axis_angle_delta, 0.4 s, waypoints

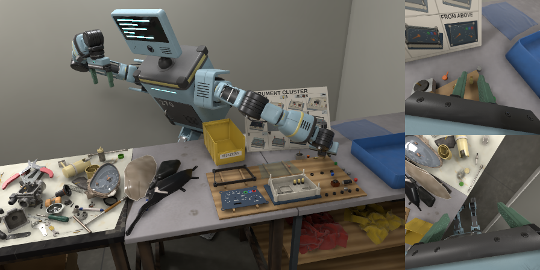R 393 -179 376, 0 0 -100, 0 -100 0, 110. L -29 763 48, -71 -12 -69, -11 99 -5, 25. Base. Camera 1243 1065 792, -70 -55 -46, -59 81 -7

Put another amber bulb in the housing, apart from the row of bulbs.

right position: 0.0 0.0 0.0
left position: 0.1 -0.1 -0.2; rotation: 0.16 0.56 0.81 10.0
